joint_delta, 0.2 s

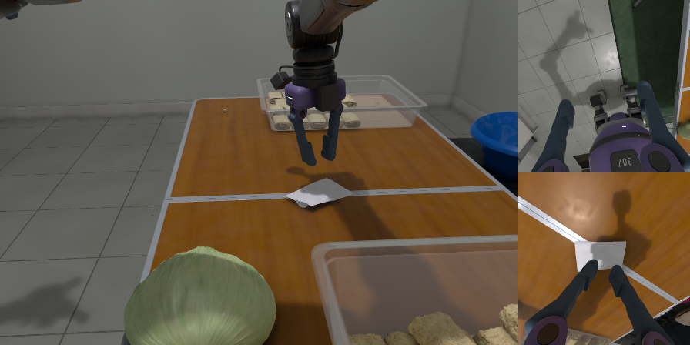R joints 73 101 -93 103 83 -72 -17, 305 -615 76, -3 -9 -100, 37 -93 7, 20. L joints 98 5 -81 70 -86 102 -114, 524 -9 286, 0 0 -100, 0 -100 0, 100. Torso joints 144. Camera -367 -487 370, 90 -4 -44, -5 -100 -2

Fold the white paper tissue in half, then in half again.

R499513498481547517377500
